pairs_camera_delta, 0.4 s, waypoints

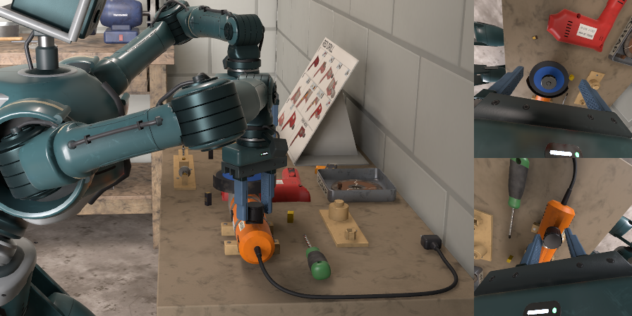R 31 90 1384, 0 96 28, -77 18 -62, 46. L 12 -49 1599, -1 96 28, 100 -2 9, 110. Base. Camera 1367, 1 -96 -28

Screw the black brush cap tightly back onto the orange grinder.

R: position x=+0 y=+0 z=+0 rotation rx=-0.2 ry=-43.1 rz=-12.4 grip=-40 | L: position x=+0 y=+0 z=+0 rotation rx=+0.1 ry=+0.0 rz=+0.0 | base forward=+0 left=+0 turn_left=+0.0
